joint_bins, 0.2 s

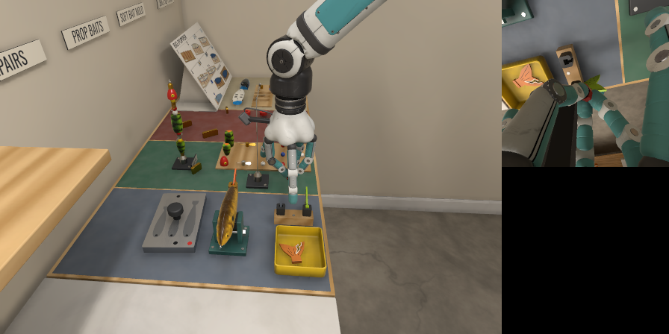R joints 2 29 105 -1 47 134, 578 -19 125, -2 -2 -100, -70 -71 3, 3, tips 0 -8 146, 90 -29 145, 6 8 148, -6 8 147, -90 -29 145. Torso joints 735. Base. Camera 368 517 529, 41 -72 -56, -88 -48 -3

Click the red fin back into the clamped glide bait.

117 139 105 128 141 166 0 128 128 128 128 128 128 128 128 128 128 128 128 128 128 128 128 128 128 128
